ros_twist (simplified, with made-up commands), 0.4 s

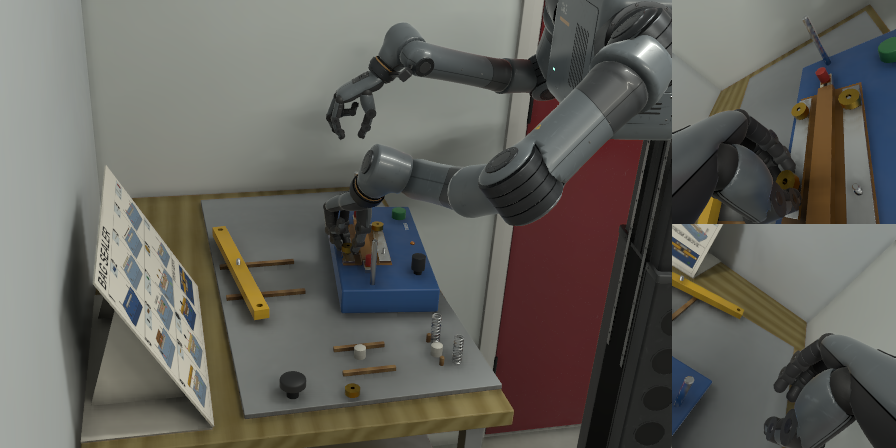R 480 -330 209, 0 -1 -100, 100 0 0, 27, tips 17 25 123, 25 68 124, 6 69 124, -13 40 66. L 494 -25 90, 0 2 -100, -60 80 1, 16, tips 16 -30 123, 25 -64 125, 6 -62 125, -13 -40 60. Base. Camera 591 1430 840, -4 -90 -44, -100 3 3

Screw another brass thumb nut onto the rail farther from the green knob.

right_twist: {linear: {x: 0.000, y: 0.000, z: 0.000}, angular: {x: 0.00, y: 0.00, z: 0.00}}
right_gripper: {position: 0.027}
right_thumb: {thumb_x: 0.000, thumb_y: 0.000, thumb_z: 0.000}
right_index: {index_x: 0.000, index_y: 0.000, index_z: 0.000}
right_middle: {middle_x: 0.000, middle_y: 0.000, middle_z: 0.000}
right_ring: {ring_x: 0.000, ring_y: 0.000, ring_z: 0.000}
left_twist: {linear: {x: 0.003, y: 0.006, z: -0.001}, angular: {x: -0.01, y: 0.01, z: -1.23}}
left_gripper: {position: 0.002}
left_thumb: {thumb_x: 0.000, thumb_y: 0.000, thumb_z: 0.000}
left_index: {index_x: 0.000, index_y: 0.000, index_z: 0.000}
left_middle: {middle_x: 0.000, middle_y: 0.000, middle_z: 0.000}
left_ring: {ring_x: 0.000, ring_y: -0.004, ring_z: -0.005}
cmd_vel: {linear: {x: 0.000, y: 0.000}, angular: {z: 0.000}}
